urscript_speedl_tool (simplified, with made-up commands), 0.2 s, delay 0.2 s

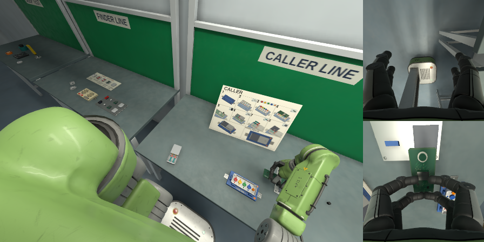R 460 679 186, -3 100 3, -52 1 -85, 16, tips 18 -16 131, 18 16 131, -18 6 130, -18 -6 130. L -492 650 260, 0 100 0, 61 0 79, 126, tips 18 74 147, 18 -74 147, -18 -74 147, -18 74 147. Base. Camera 746, 0 78 62, 100 0 0

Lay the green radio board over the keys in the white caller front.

right: speedl(in_tool([-0.169, 0.133, 0.018, 0.00, 0.00, 0.00]), a=5)
right: rq_move(252)
right: set_thumb([0.000, 0.000, 0.000])
right: set_index([0.000, 0.000, 0.000])
right: set_middle([0.000, 0.000, 0.000])
right: set_ring([0.000, 0.000, 0.000])
left: speedl(in_tool([0.002, 0.001, 0.001, 0.00, 0.00, 0.00]), a=5)
left: rq_move(0)
left: set_thumb([0.000, 0.000, 0.000])
left: set_index([0.000, 0.000, 0.000])
left: set_middle([0.000, 0.000, 0.000])
left: set_ring([0.000, 0.000, 0.000])
set_base([0.000, 0.000, 0.00])
